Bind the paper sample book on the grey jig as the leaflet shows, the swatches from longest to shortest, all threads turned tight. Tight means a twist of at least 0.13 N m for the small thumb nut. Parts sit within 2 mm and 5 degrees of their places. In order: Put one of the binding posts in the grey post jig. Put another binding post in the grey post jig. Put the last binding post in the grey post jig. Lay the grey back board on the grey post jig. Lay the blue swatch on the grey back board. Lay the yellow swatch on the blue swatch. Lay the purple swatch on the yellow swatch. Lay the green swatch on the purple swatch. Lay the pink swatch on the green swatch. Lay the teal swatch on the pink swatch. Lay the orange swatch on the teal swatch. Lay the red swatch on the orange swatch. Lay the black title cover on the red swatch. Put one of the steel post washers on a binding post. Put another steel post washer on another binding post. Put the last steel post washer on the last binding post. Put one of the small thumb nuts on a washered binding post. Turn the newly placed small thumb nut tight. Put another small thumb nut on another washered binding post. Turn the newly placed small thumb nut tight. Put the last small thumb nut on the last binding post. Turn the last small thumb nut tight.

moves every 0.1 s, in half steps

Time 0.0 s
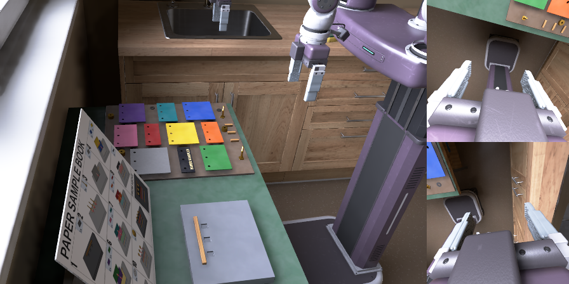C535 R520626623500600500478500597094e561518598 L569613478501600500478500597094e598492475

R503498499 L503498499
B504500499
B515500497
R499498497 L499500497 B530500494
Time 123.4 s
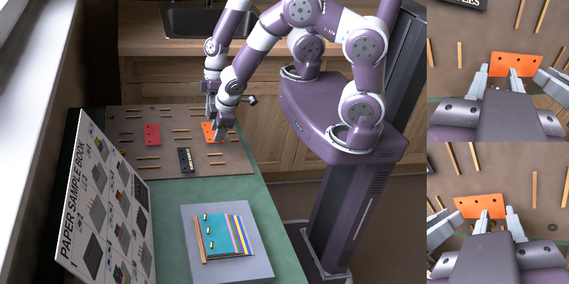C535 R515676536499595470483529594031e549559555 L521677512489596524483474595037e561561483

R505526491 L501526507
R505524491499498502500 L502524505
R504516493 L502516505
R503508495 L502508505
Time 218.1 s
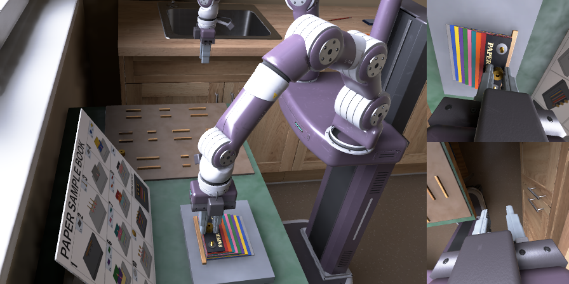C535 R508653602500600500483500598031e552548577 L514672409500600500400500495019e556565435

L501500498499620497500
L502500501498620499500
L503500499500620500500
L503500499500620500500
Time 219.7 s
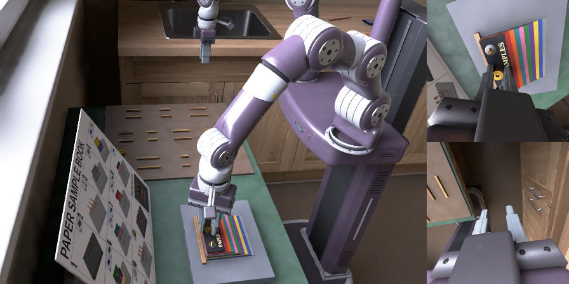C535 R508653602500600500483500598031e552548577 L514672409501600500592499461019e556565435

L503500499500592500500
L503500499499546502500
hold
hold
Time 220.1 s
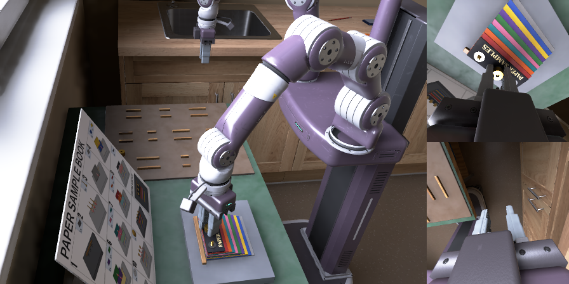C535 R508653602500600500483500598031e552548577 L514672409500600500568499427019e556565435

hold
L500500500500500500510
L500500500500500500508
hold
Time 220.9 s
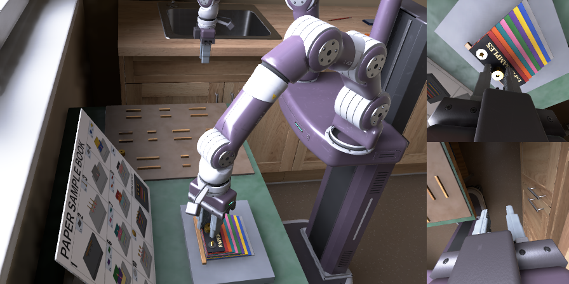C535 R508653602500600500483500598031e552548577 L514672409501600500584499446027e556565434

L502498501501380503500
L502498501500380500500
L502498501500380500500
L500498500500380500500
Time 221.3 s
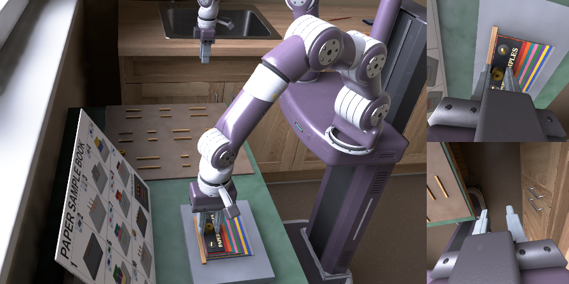C535 R508653602500600500483500598031e552548577 L514672409500600499595500532027e556565435

L503498499502380501500
L503500499502380501500
L503500499500380500500
L502498501500380500500
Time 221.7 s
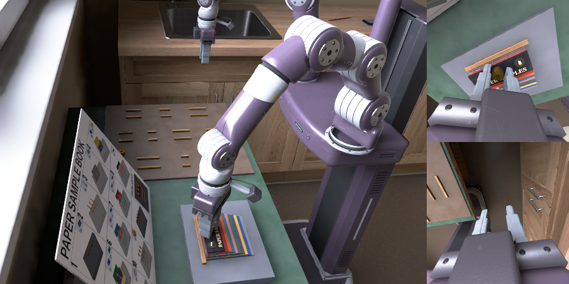C535 R508653602500600500483500598031e552548577 L514672409500600500535500594027e556565434

L502498501500378500500
L502498501501378503500
L500498500501380503500
L503498499502380501500
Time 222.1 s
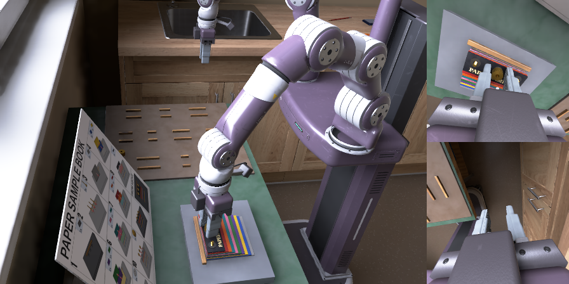C535 R508653602500600500483500598031e552548577 L514672409500600500448500585027e556565435

L503498499500382500500
L502498501500380500500
L500498500502380501500
L500500500501380503500
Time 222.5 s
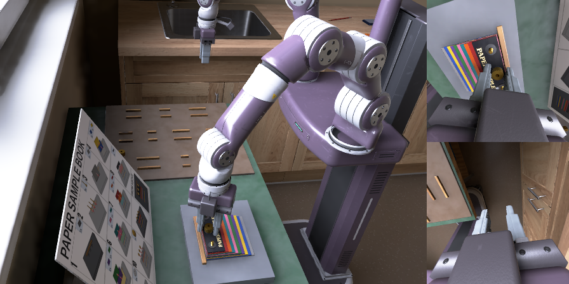C535 R508653602500600500483500598031e552548577 L514672409500600500401500513027e556565434

L502500501499378502500
L502498501500378500500
L503498499502382501500
L503498499499408502473
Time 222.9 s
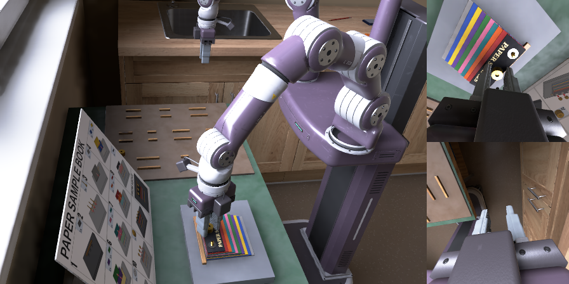C535 R508653602500600500483500598031e552548577 L514672409500600500428500430027e556565434

L502498501500454500500
hold
hold
L502498501499528502500
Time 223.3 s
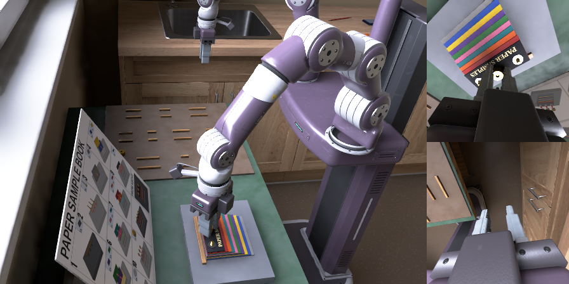C535 R508653602500600500483500598031e552548577 L514672409501600500444500417019e556565434

L502498501499576502500
L502498501500608500500
L503498499501618498500
L503498499501618498500
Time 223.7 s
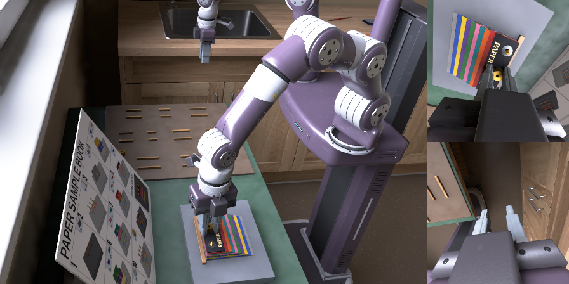C535 R508653602500600500483500598031e552548577 L514672409500600500404500473019e556565434

L502498501498620499500
L502498501498622499500
L502498501498620499500
L503498499501620498500
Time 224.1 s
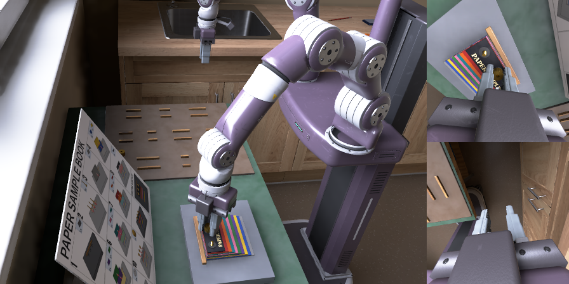C535 R508653602500600500483500598031e552548577 L514672409500600500419500558019e556565435

L503498499501620498500
L503498499498620499500
L503498499497620501500
L501498498498620499500
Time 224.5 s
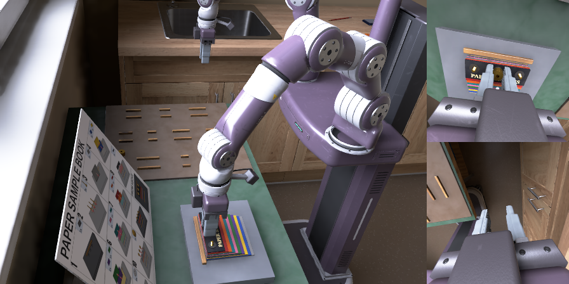C535 R508653602500600500483500598031e552548577 L514672409500600500495500600019e556565434

L501498498498620499500
L501498498498620499500
L501498498498620499500
L501498498497622501500
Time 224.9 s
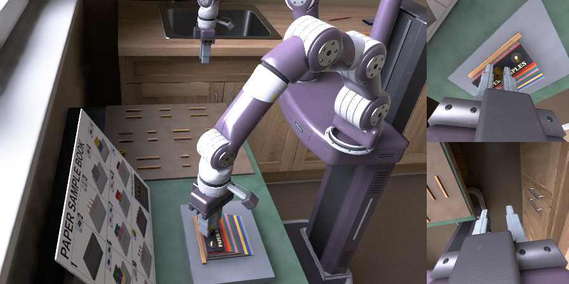C535 R508653602500600500483500598031e552548577 L514672409501600500574499567019e556565434

L501498498499620502500
L501498498499620502500
L501500498498620499500
L501500498497620501500
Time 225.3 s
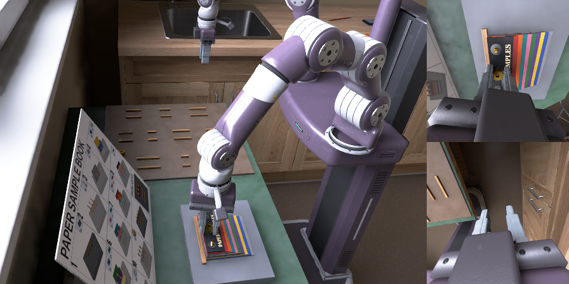C535 R508653602500600500483500598031e552548577 L514672409501600500599499484019e556565434

L501498498499620502500
L501498498500594500500
L500498500500546500500
hold
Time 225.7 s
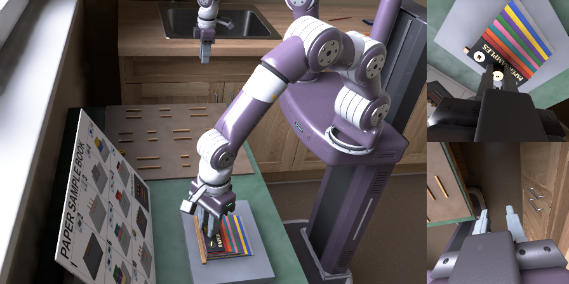C535 R508653602500600500483500598031e552548577 L514672409501600500569499427019e556565434

hold
L500498500499500502510
L501498498499500502507
L503500499500492500500
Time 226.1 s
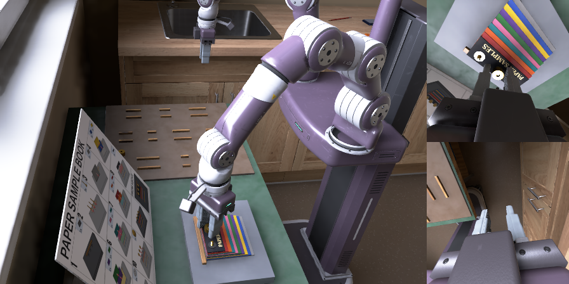C535 R508653602500600500483500598031e552548577 L514672409500600500568500427026e556565434

L504500502500450500500
L502498501500406500500
L502498501501384503500
L503498499501380503500
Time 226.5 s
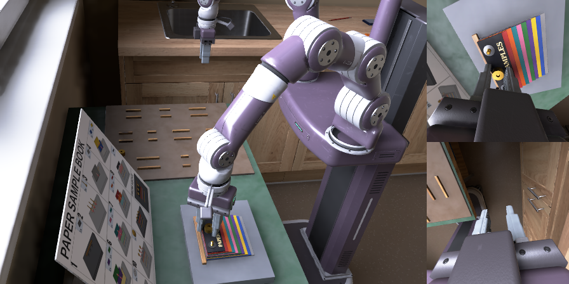C535 R508653602500600500483500598031e552548577 L514672409500600500597500476026e556565434

L503498499500380500500
L502498501500380500500
L502498501500380500500
L502498501502380501500
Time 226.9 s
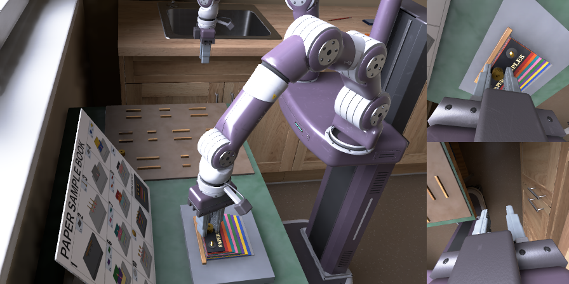C535 R508653602500600500483500598031e552548577 L514672409500600499579500561026e556565435

L502498501502380501500
L503498499500380500500
L503498499500380500500
L500498500502380501500
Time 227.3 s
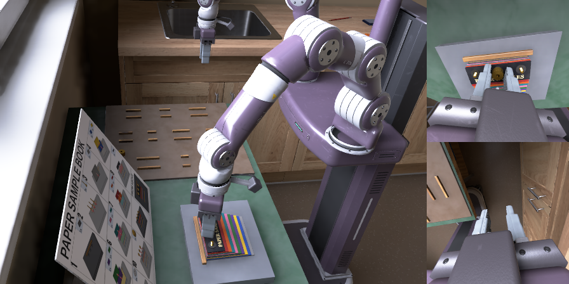C535 R508653602500600500483500598031e552548577 L514672409501600500502500600026e556565435

L500498500501380503500
L502498501499380502500
L502498501500380500500
L503498499502382501500
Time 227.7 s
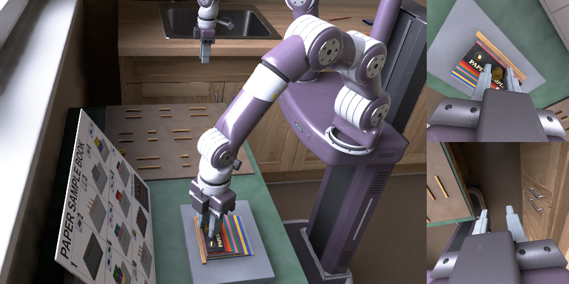C535 R508653602500600500483500598031e552548577 L514672409500600499423501563026e556565435

L503500499502380501500
L502500501502380501500
L502498501499380502500
L502498501499380502500
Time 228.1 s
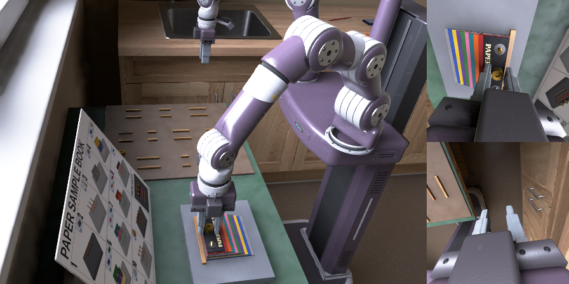C535 R508653602500600500483500598031e552548577 L514672409500600500402500479026e556565434

L502498501500380500500
L503498499502388501474
L501498498499430502500
L501498498499474502500
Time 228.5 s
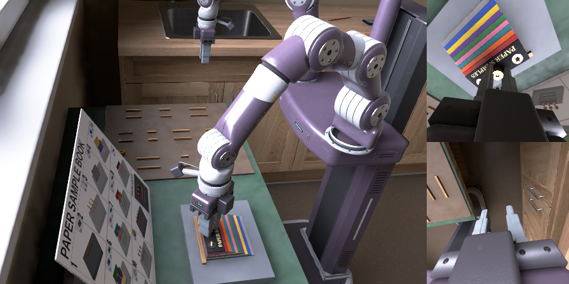C535 R508653602500600500483500598031e552548577 L514672409500600500442500418019e556565434

L500498500500496500500
L502498501500510500500
L502498501500552500500
L502498501500596500500
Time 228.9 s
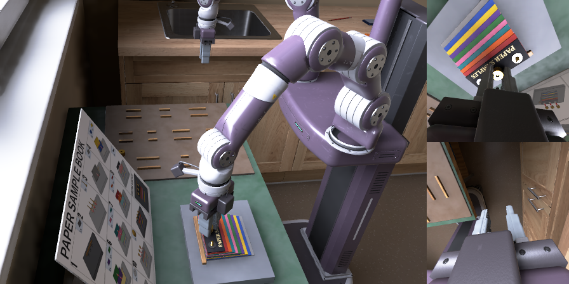C535 R508653602500600500483500598031e552548577 L514672409500600500431500427019e556565435

L502498501500616500500
L503498499500618500500
L503498499500620500500
L500498500498620499500
